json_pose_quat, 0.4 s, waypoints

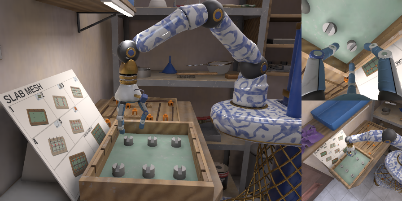R 565 273 89, 1 1 -100, 98 19 1, 71, tips 0 -44 150, 38 22 150, -37 22 150. Base. Camera 448 1049 390, 5 -96 -26, -100 -5 1
{"arm": {"position": [0.565, 0.273, 0.089], "rotation": [0.000, 0.638, 0.770, 0.008], "gripper": 0.071, "thumb": [0.000, -0.044, 0.150], "index": [0.038, 0.022, 0.150], "middle": [-0.037, 0.022, 0.150]}, "base": [0.000, 0.000, 0.000]}

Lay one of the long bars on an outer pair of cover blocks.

{"arm": {"position": [0.566, 0.273, 0.089], "rotation": [0.000, 0.638, 0.770, 0.012], "gripper": 0.142, "thumb": [0.000, -0.084, 0.147], "index": [0.071, 0.041, 0.147], "middle": [-0.071, 0.041, 0.147]}}
